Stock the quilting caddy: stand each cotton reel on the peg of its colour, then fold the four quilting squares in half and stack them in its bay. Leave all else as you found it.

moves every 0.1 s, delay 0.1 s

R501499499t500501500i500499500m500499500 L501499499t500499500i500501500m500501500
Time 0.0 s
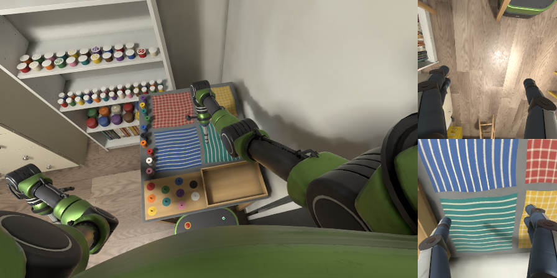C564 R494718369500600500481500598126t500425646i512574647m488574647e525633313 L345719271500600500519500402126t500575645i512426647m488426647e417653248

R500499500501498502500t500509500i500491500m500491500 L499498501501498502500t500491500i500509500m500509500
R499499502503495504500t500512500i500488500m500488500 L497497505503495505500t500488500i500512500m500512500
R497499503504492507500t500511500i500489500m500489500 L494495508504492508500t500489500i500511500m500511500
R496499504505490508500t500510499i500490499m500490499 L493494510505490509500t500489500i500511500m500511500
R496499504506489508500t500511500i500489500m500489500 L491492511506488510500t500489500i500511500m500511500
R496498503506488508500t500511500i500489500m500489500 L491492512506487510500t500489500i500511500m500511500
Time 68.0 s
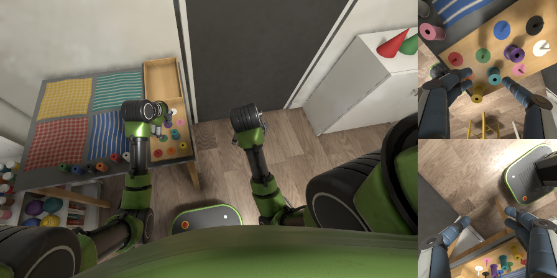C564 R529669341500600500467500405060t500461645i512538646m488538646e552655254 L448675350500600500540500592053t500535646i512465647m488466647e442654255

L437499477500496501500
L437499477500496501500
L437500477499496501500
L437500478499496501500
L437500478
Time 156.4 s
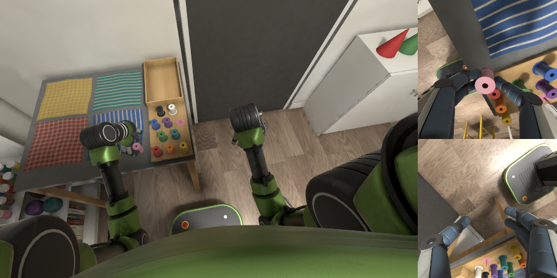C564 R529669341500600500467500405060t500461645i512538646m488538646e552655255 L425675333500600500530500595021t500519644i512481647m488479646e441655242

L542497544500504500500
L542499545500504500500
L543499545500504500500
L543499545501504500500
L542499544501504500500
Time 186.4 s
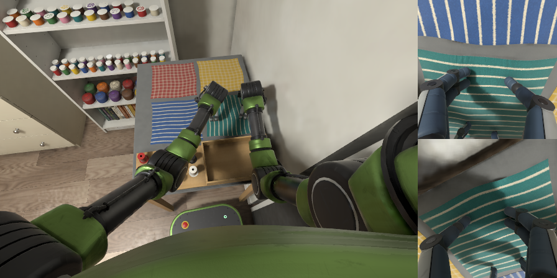C564 R539697384500600499480499402059t500461645i512537646m488537646e545651282 L500697382500600499492501600061t500539646i512462647m488462647e464634287

L499503499
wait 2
Lt500499500i500501500
Li500501499
hold
R500500500 Lm500501499
hold
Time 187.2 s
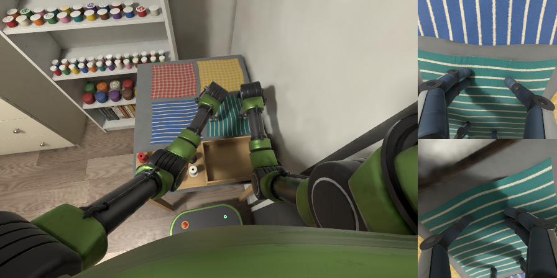C564 R539698384500600499480499402059t500462645i512537646m488537646e545651282 L500698382500600499492501600060t500539646i512463646m488462647e465634287

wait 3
R500501499 L499502499
R500503499 L499503499
R500504499t500499501
R500505499 L499504499
hold
Li500499501
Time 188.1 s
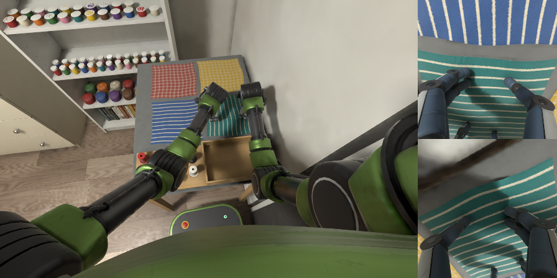C564 R539699385500600499480499402058t500462645i512538646m488538646e545651283 L500699383500600499492501600059t500539645i512463646m488463646e465634288

Rt500498500 Lm500499501
R500504499
Rt500497501 L499505498
Rt500497501i500500501m500500501
hold
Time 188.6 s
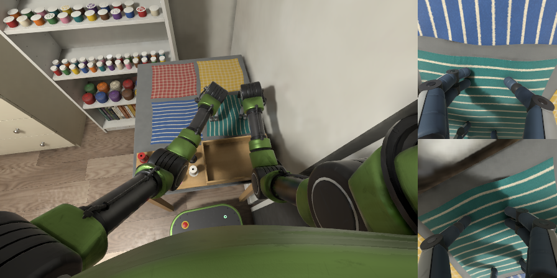C564 R539699385500600499480499402058t500462646i512538647m488538647e545651283 L500698383500600499492501600059t500538645i512462647m488463647e465634288

L500504498
hold
Rt500496500
Lt500501500
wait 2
Rt500501500i500497500m500497500 Lt500498500i500502500m500502500
Rt500508499i500493499m500493499 Lt500494500i500504500m500504500
Rt500519496i500485497m500485497 L499505498t500485497i500511498m500511498
Rt500529492i500478495m500478495 Lt500476494i500519497m500519497
Ri500481496m500481496 L499504498t500474492i500522495m500522495
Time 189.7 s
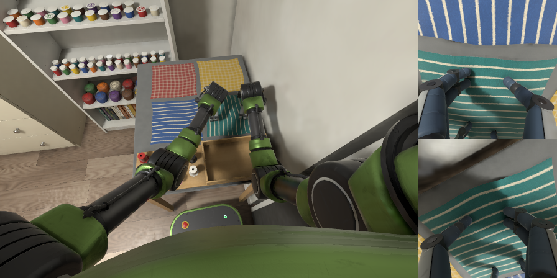C564 R540699386500600499480499402050t500466645i512533646m488533646e545651283 L500698383500600499492501600053t500534645i512464646m488464646e465634288

R499503499t500513497i500486498m500487498 Lt500483495i500518497m500518497
Rt500481506i500513504m500514504 Lt500495500i500509499m500509499
Ri500518505m500517504 L499502499t500503504i500502502m500502502
R500500499i500521504m500520504 L499499499500500500500t500503504i500501502m500501502
Rt500489502i500518503m500516502 Lt500500502i500502501m500502501
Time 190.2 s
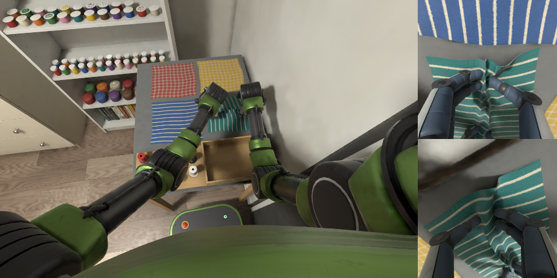C564 R539699385500600499480499402030t500476644i512523645m488523645e545651283 L500699382500600498492502600011t500512640i512484643m488485643e465634288

Rt500492501i500515502m500512502 Lt500497500i500503500m500503500
Ri500512501m500510501 Lt500496499i500504500m500503500
R499503497t500494501i500511501 Lm500504500
Lt500500501i500501501m500501501
Ri500507501m500505501
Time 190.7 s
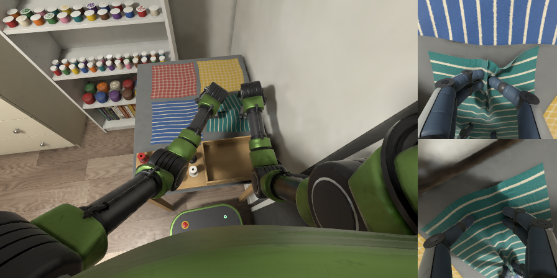C564 R539699385500600499480499402051t500467645i512536647m488535647e545651283 L500699382500600498492502600007t500511642i512487644m488487644e465634288

Ri500505501m500503501 Lt500503502i500499501m500499501
Ri500503501m500501501
Ri500502501 Li500499501
Ri500501501m500500501 Lt500503501i500498501m500498501
R500500498m500499500
R500497498t500490500i500506500m500505500
R500494499t500490500i500507500m500506500 Lt500503501i500498501
R499492500t500490499m500504499 Lm500498501
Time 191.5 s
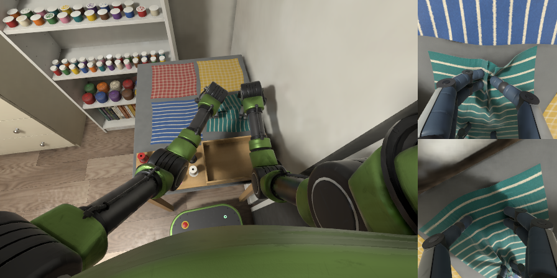C564 R539698385500600498480498402059t500462646i512539648m488537647e545651283 L500699382500600498492502600010t500513643i512487645m488487645e465634288

R497493501500500500500t500500499i500499499m500499499 Li500498501
R496496503499500500500t500504499i500496499
R496498504t500505500m500498500 Lt500503501m500498501
R497500503
R498502502
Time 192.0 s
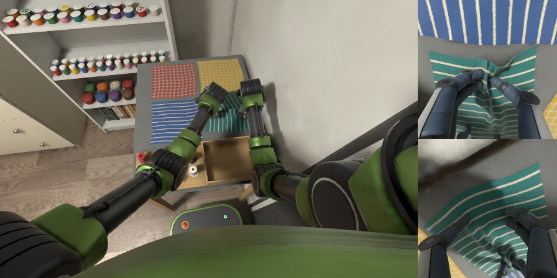C564 R539696386500600498480498402061t500460645i512539647m488538646e544651284 L500699382500600498492502600011t500514644i512486645m488486645e465634287

R499503500i500499500
R499504500
R499504499
R499503499
hold
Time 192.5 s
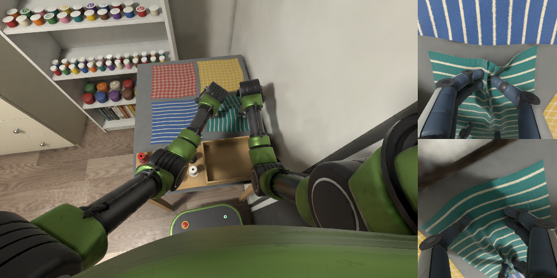C564 R538698386500600498480498402060t500461645i512538647m488538647e544650285 L500699382500600498492502600012t500515644i512486645m488486645e465634287

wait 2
R500500499
R500502499
R499504499
R499506499
R499507499 Li500498501
hold
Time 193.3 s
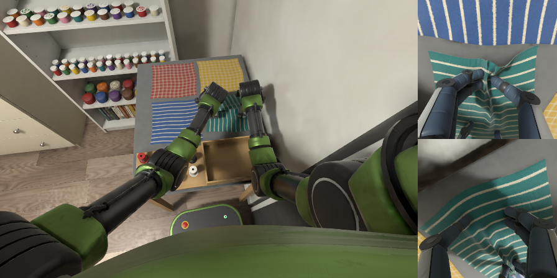C564 R538699386500600498480498402059t500461645i512538647m488538646e544650284 L500699382500600499492501600012t500515644i512486645m488486645e465634288

R499506499 Lt500501501
R499505498t500499501
hold
R499504498
Ri500498500
hold
Rm500499501
hold
Rt500498501
Rm500499500
Ri500501500
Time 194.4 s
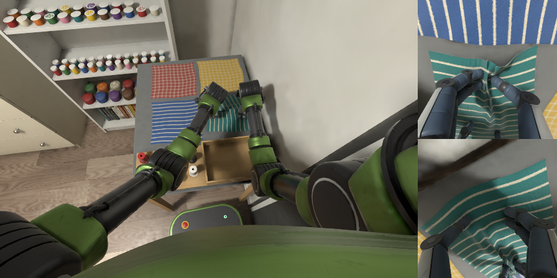C564 R538699387500600499480499402059t500462646i512537646m488538647e544650285 L500699382500600499492501600013t500515644i512486646m488486646e465634288

Rm500498500
Rt500501500i500498500m500497500
Rt500506499i500495499m500495499 Lt500494498i500504499m500504499
Rt500517496i500487498m500487498 L500503499t500486494i500511496m500511496
R499504498t500527493i500481496m500479496 Lt500478489i500517493m500518493
Ri500484497 L499503499t500481490i500516493m500516493
R500502499t500511498i500490499m500486499 L499502499i500513495m500515494
Rt500501502i500496501
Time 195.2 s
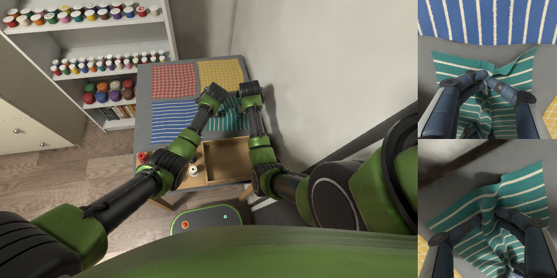C564 R538699386499600498480498402022t500484640i512521643m488525644e544650285 L500699382500600498492502600000t500506641i512493643m488491644e465634288

R500501500t500496504i500500502m500497502
R500502500t500495503i500501502m500498501 L499503499
R501503500t500490503i500506502m500502502 Lt500484492
Rt500482503i500516502m500512502
R500500500500500500500t500476503i500523502m500518502 L500500500m500515494
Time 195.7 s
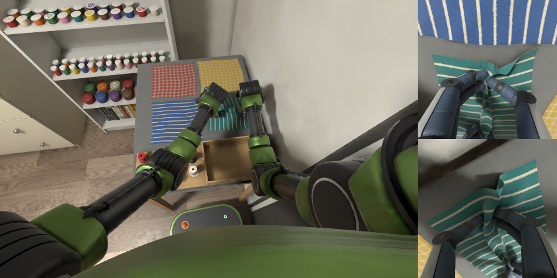C564 R538699387499600498480498402020t500483643i512518645m488522645e544650285 L500699382500600498492502600000t500506641i512493644m488491644e465634288

Rt500476501i500523501m500519501 Li500513494
Rt500479500i500518500m500516500
Rt500485500i500504500m500510500 Lt500484491m500515493
Ri500497500m500505500
Rt500495501i500494500m500502500
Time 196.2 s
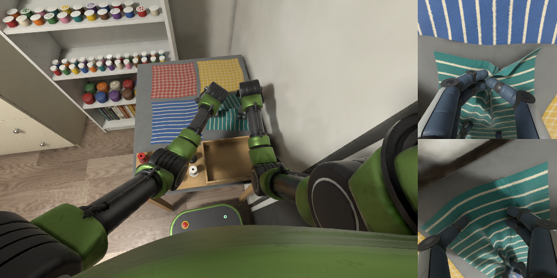C564 R538699387499600498480498402068t500457645i512542646m488541646e544650285 L501699382500600498492502600000t500505641i512493644m488493644e465634288

Rt500498501i500494500m500499500 Lm500514494
Rt500501501i500495500m500495500
Rt500503501m500493500
Rt500504501i500499500m500493500
Rt500505500 L499500499
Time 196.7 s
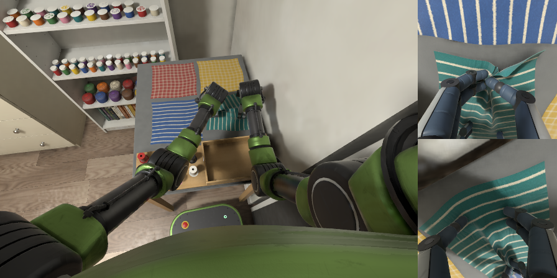C564 R538699387499600498480498402065t500456646i512535647m488539647e544650285 L501699382500600498492502600000t500505641i512493644m488493644e465634288

Rt500506500
Rt500507500
Rt500508500
R499502497t500503500i500499500m500499500
Rt500506500i500495500m500495500
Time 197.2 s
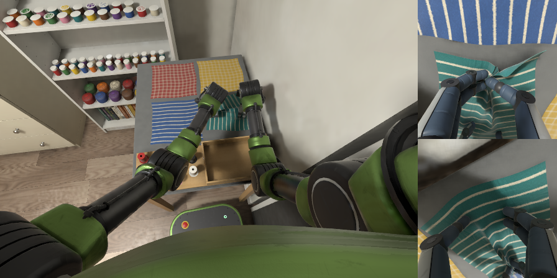C564 R538698387499600499480499402057t500461646i512535647m488535647e544650284 L500699382500600498492502600000t500505641i512493644m488493644e465634288

hold
Ri500495500m500495500
Rt500505500i500495500m500495500
Rt500505500i500495500m500495500
R499503498t500505500i500495500m500495500
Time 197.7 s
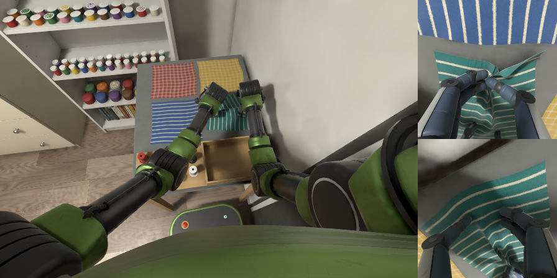C564 R538698387499600499480499402049t500463646i512529647m488529647e544650284 L500699382500600498492502600000t500505641i512493644m488493644e465634288

Rt500505500i500495500m500495500
R499504497t500505500i500495500m500495500
Rt500506500i500495500m500495500 Lt500484491
Ri500495500m500495500
Ri500495500m500495500 Li500514494
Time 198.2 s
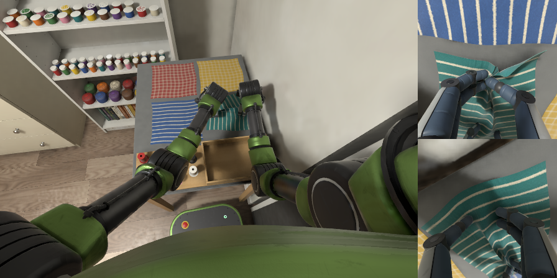C564 R538698387499600499480499402040t500466646i512522647m488522647e544650284 L500699382500600498492502600000t500505641i512493644m488493644e465634288

Rt500506500i500495500m500495500
Ri500495500m500495500
Rt500506500i500495500m500494500
Rt500506500i500495500m500494500
Rt500506500i500494500m500494500
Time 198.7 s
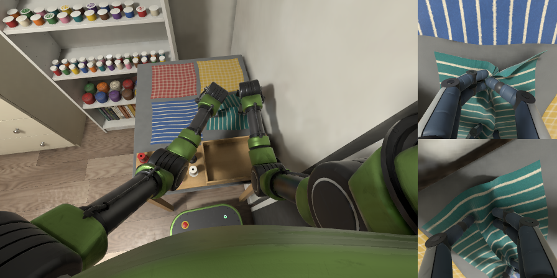C564 R538698387499600499480499402030t500468646i512516647m488516647e544650284 L500699382500600498492502600000t500506641i512493644m488493644e465634288

R500504497t500506500i500494500m500494500
Rt500507500i500494500m500494500
Rt500507499i500494499m500494499
Rt500507499i500494499m500494499
Rt500507499i500494499m500494499
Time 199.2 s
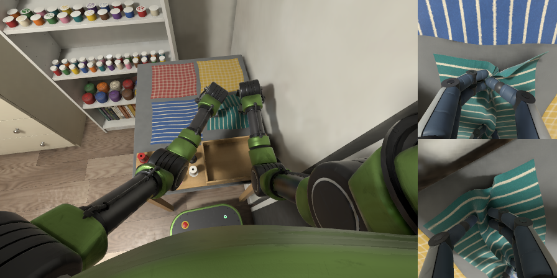C564 R538698387499600499480499402016t500474646i512507647m488507647e544650285 L501699382500600498492502600000t500506641i512493644m488493644e465634288

R499503497i500495500m500495500
Rt500505500i500496500m500496500
R499504497t500505500i500496500m500496500
Rt500505500i500496500
Rt500505500
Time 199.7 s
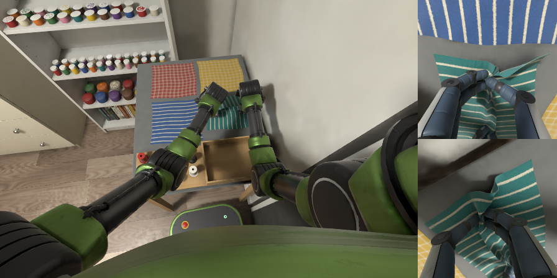C564 R538698387499600499480499402007t500478646i512502647m488501647e544650285 L500699382500600498492502600000t500506641i512493644m488493644e465634288

Rt500506500
Rt500506500
Rt500506500
Rt500506500
R499504496t500507499
Rt500508499
R499504496t500508499
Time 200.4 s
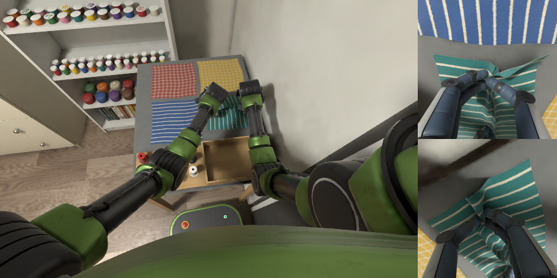C564 R538698387499600499480499402001t500483646i512501647m488501647e544650285 L500699382500600498492502600000t500506641i512493644m488493644e465634288

Rt500503498
Rt500516493i500489494m500488494
Rt500527486i500480489m500479489
Rt500533480i500475484m500475484
Rt500531481i500476485
Rm500476485
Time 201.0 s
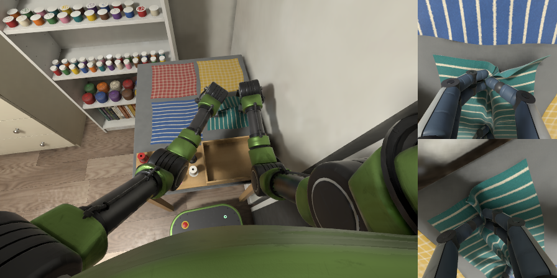C564 R538699387499600498480498402000t500486645i512499646m488500646e544650285 L501699382500600498492502600000t500506641i512493644m488493644e465634288

hold
hold
R500503498
hold
R500504498
hold
R500503498
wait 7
R501504498
hold
R500503498
hold
hold
hold
hold
hold
R501501498 L499497499
R501497498 L499493499
R501491498 L499487499501500500500
R500484498t500529483 L499482499
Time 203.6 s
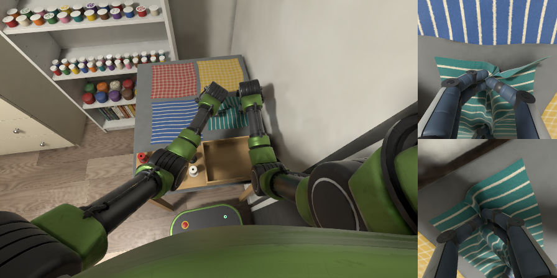C564 R538698386499600498480498402000t500488644i512499646m488499646e544650285 L501698382500600498492502600000t500506641i512493644m488494644e465634287

R500477498501500499500 L499477499
R500473498 L499474498501500500500
R500471498 L499472498
R500471498501500499500 L499471497
R500471497 L499471497
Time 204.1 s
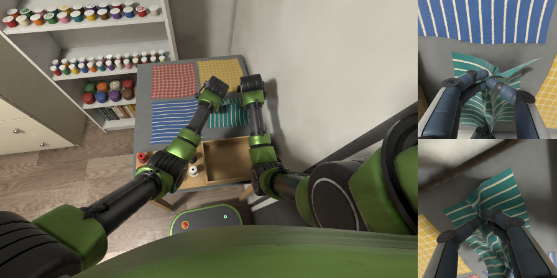C564 R538689386500600499480499402000t500488644i512499646m488499646e544650285 L500689382500600500492500600000t500506641i512493644m488494644e464635286

R500471496501501500500 L498472496
R500471495 L498472495
R500471494500502500500 L497472495
R500471493 L497471494
R501472493 L497471494
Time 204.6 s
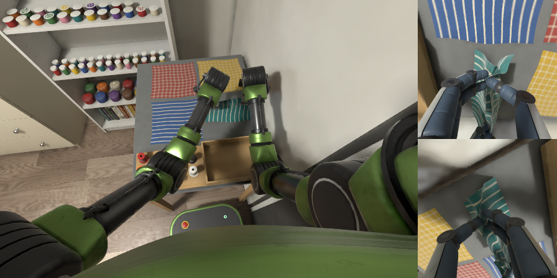C564 R538678384500600500479499402000t500488644i512499646m488499646e544650286 L500678380500600500492500600000t500506641i512493644m488494644e464635286

R501472493500501500500 L497472494
R501472493500502500500 L497472494
R501474494 L497474494
R501476494 L497476495
R501480495 L497481495
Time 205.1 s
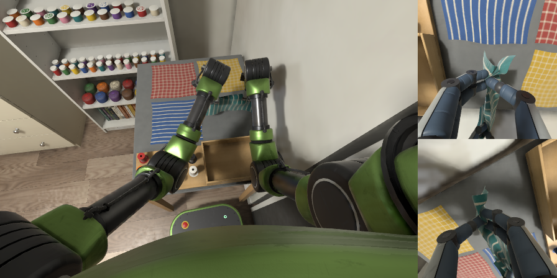C564 R538668382499600500478499403000t500488644i512499646m488499646e543649287 L500667379500600500492500600000t500506641i512493644m488494644e465635286

R501485496500501499500 L497486496
R501490497 L497491497
hold
hold
R501499499
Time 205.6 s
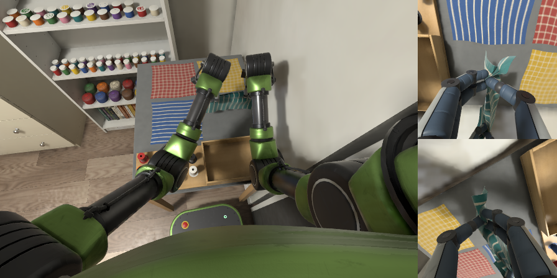C564 R538663381500600500477500403000t500488644i512499646m488499646e543649289 L500662378500600500492500600000t500506641i512493644m488494644e465634286

hold
L498500499501500500500
hold
hold
hold
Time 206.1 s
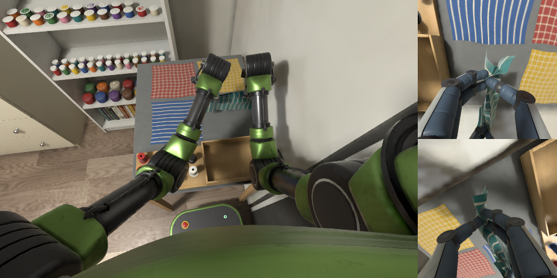C564 R538663381500600499477499403000t500488644i512499646m488499646e543649289 L500662378500600500492500600000t500506641i512493644m488494644e465635286

hold
hold
hold
hold
hold
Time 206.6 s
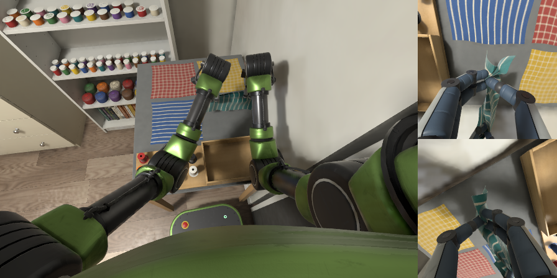C564 R538663381500600499477499403000t500488644i512499646m488499646e543649289 L500662378500600500492500600000t500506641i512493644m488494644e465635286

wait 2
R501500496 L497500496
R501501493 L498501493
R501502488 L498502488
R502502484 L499504484
R502503480 L499505479
R502504477 L500505476
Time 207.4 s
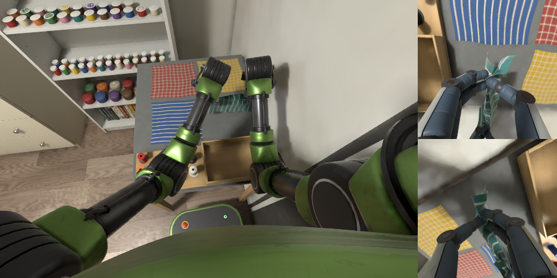C564 R538664378500600500477500403000t500488644i512499646m488499646e543650286 L500663374500600500492500600000t500506641i512493644m488494644e464636284

R501505475 L500506474
R501505474 L500506474
R501505474 L500506474
R502505473 L500506474
R502505473 L500506474499500501500
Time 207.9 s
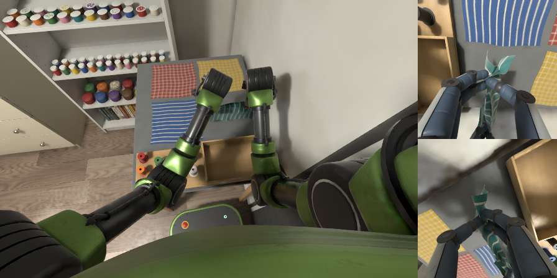C564 R538666368500600500477500403000t500488644i512499646m488499646e544652278 L501665365500600501492499600000t500506641i512493644m488494644e463641277

R502505474 L500507473
R502505474 L501507473
R503506474 L502507473
R503506474 L502507474
R503506474 L502507474
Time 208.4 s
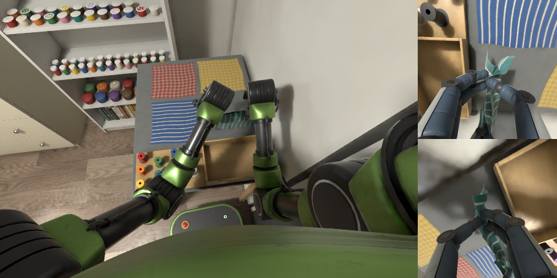C564 R539668358500600500477500403000t500488644i512499646m488499646e545654268 L501668354500600500492500600000t500506641i512493644m488494644e461645270

R503507475 L502507474
R503507475 L502507474
R503507475 L502508474
R503507474 L502508474
R504507474 L502508474
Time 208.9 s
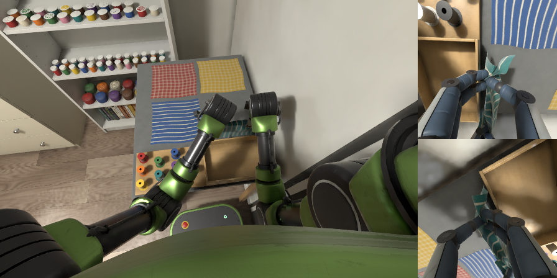C564 R540671349500600500477500403000t500488644i512499646m488499646e547655257 L503671345500600500492500600000t500506641i512493644m488494644e459649263

R504508475 L503508474
R504508475 L503509474
R504509476 L502510475
R504510476 L502511475
R504511476 L502511475
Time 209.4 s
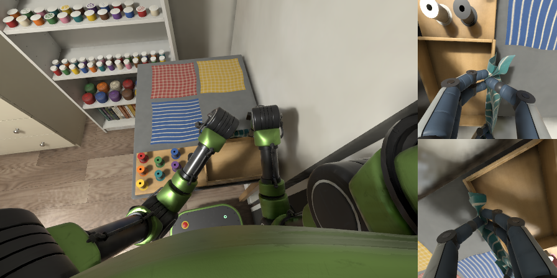C564 R542675339500600500477500403000t500488644i512499646m488499646e549655246 L504674335500600500492500600000t500506641i512493644m488494644e456651256

R504511476 L503512475
R504511476 L503512476
R503512477 L502513476
R503513477 L502513476
R503513478 L502514477
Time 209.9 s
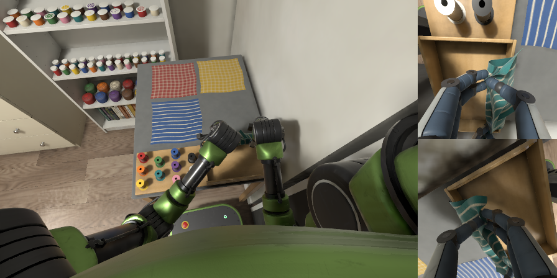C564 R543680330500600499477499403000t500488644i512499646m488499646e550653234 L505679326500600500492500600000t500506641i512493644m488494644e453653249

R504514478 L502515477
R504514478 L502516478
R503516479 L502517478
R503517480 L502518479
R503518481 L502519481
